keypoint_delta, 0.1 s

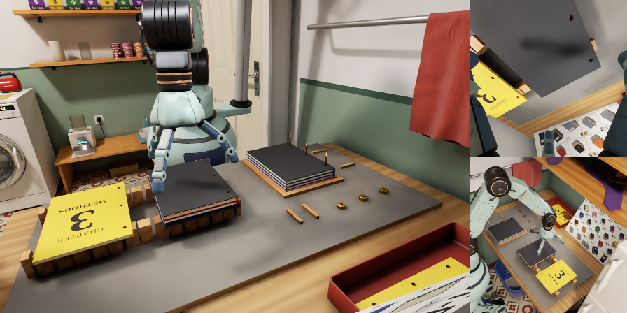R -108 229 472, -1 100 -8, 75 -4 -66, 142, tips 0 -102 134, 88 50 134, -88 51 134. Base. Camera 363, -2 40 92, 100 4 0

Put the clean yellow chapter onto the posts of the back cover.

R448503498511496520485503494t500500500i499500500m500500500 B500500500
